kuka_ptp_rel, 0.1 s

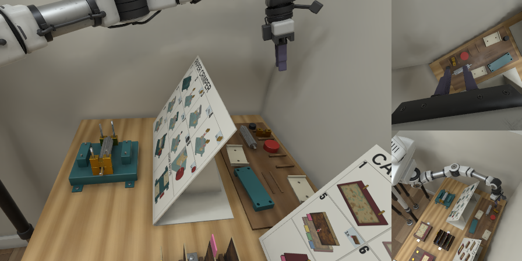R joints -29 101 83 51 84 85 5, 962 5 285, 27 -14 -95, -47 -88 0, 29. Torso joints 663. Base. Camera 481 -496 480, 34 75 -57, 93 -37 7

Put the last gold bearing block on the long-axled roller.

PTP_REL {A1 0.21, A2 -0.07, A3 0.07, A4 -0.37, A5 0.03, A6 0.00, A7 0.17}
SET_base({forward 0.7, left 5.0, turn_left 0.18})
